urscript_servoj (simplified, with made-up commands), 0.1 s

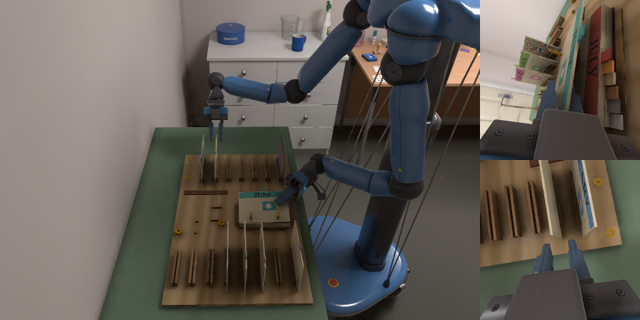R joints 1 27 77 33 -102 -83, 598 -105 101, 1 53 -85, 100 -1 1, 26. L joints -45 -23 103 -78 -87 23, 376 226 62, 70 68 -22, 0 -31 -95, 15. Torso joints 688. Base. Camera 525 1143 973, -1 -79 -62, -100 2 0
right: servoj([0.0155, 0.4776, 1.3448, 0.5731, -1.7839, -1.4474])
right: rq_move(183)
left: servoj([-0.7896, -0.4046, 1.7945, -1.3603, -1.5162, 0.3979])
left: rq_move(213)
set_torso([0.688])
set_base([0.000, 0.000, 0.0000])

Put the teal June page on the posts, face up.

left: servoj([-0.8286, -0.4092, 1.7966, -1.3488, -1.5783, 0.4140])
